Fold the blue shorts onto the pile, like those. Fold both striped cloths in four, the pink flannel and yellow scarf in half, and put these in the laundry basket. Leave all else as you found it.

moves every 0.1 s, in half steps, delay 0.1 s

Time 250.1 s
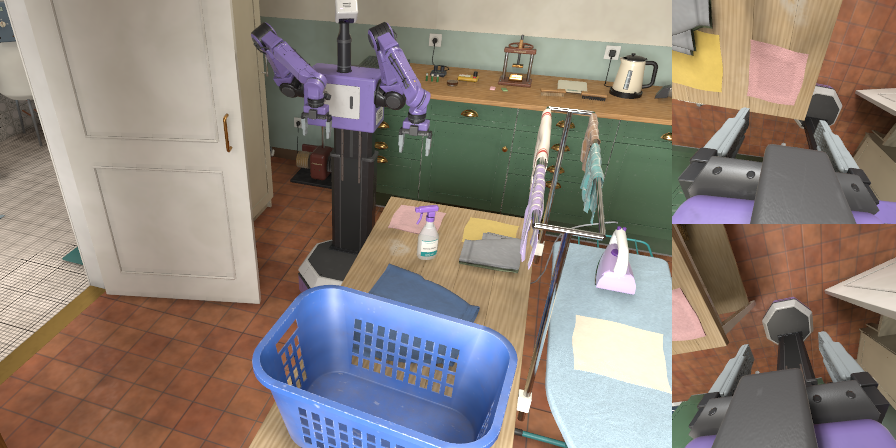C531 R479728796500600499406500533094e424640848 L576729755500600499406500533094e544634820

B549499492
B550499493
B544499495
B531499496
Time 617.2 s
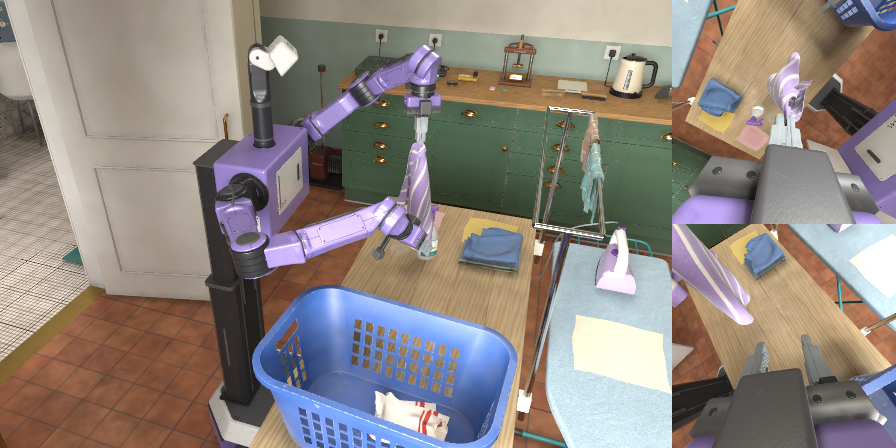C531 R556713570547574548571500430048e451684521 L560660628501600493401500489002e524645697

hold
hold
hold
hold
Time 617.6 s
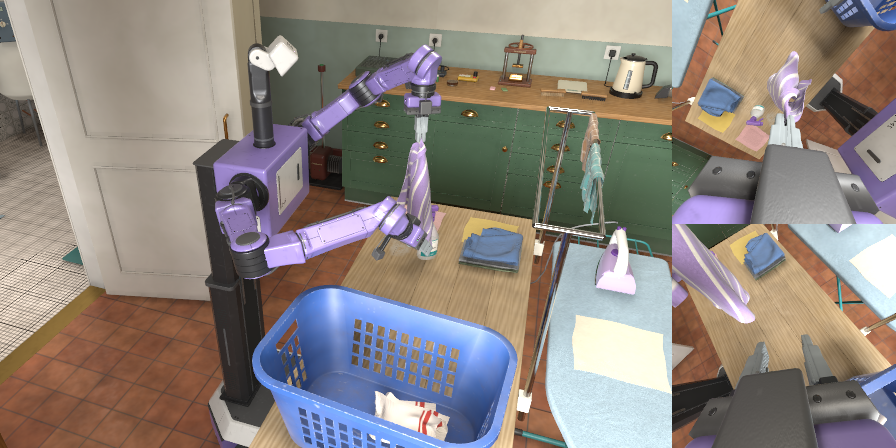C531 R556713570547574548571500430048e451684521 L560660628501600493401500489002e524645697

hold
hold
hold
hold
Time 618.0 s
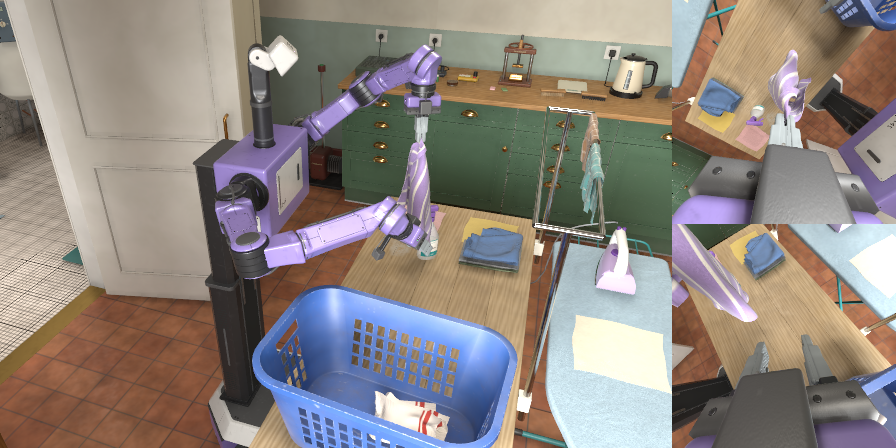C531 R556713570547574548571500430048e451684521 L560660628501600493401500489002e524645697

hold
hold
R490494513503502497500
R479488528507504494500
R471484539509506491500
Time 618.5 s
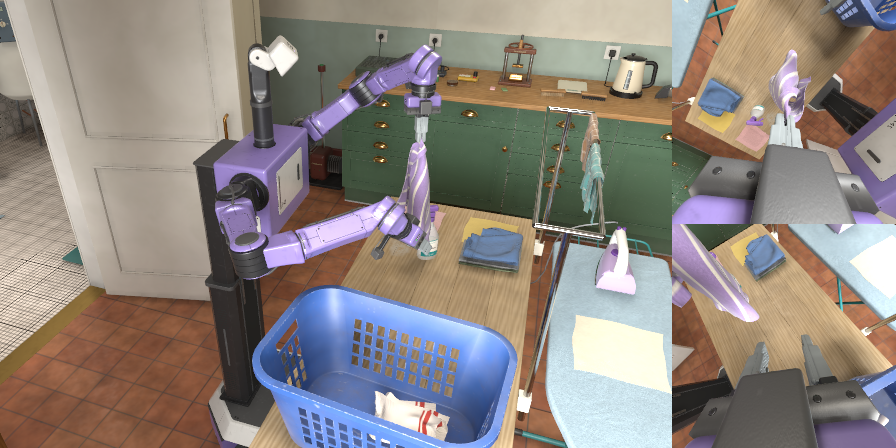C531 R555712572549573548570500429048e449684520 L560660628501600493401500489002e524645697

R467482547509506489497
R467480553510508487500
R467480557513508486500
R466480564516508485500
